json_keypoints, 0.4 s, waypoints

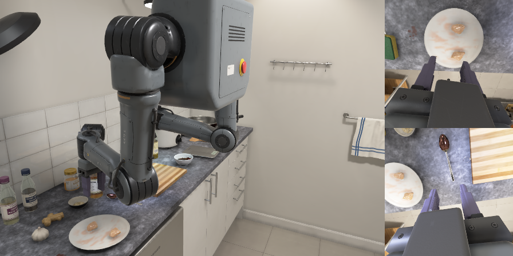R 413 -209 234, 20 1 -98, 2 -100 0, 44. L 401 41 194, 4 4 -100, -17 -98 -5, 50. Base. Camera -334 764 708, 42 -87 -28, -90 -44 1
{"right": {"points": [389.1, -210.1, 351.7, 412.4, -177.6, 234.2, 413.8, -241.2, 234.1]}, "left": {"points": [396.3, 36.3, 313.8, 395.0, 6.8, 192.3, 406.8, 76.1, 195.7]}, "base": [0.0, 0.0, 0.000]}

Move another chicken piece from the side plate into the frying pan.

{"right": {"points": [389.3, -210.4, 351.9, 412.6, -177.9, 234.4, 414.0, -241.5, 234.3]}, "left": {"points": [396.2, 36.0, 314.1, 394.8, 6.5, 192.5, 406.6, 75.8, 196.0]}, "base": [-7.6, 22.4, 0.009]}
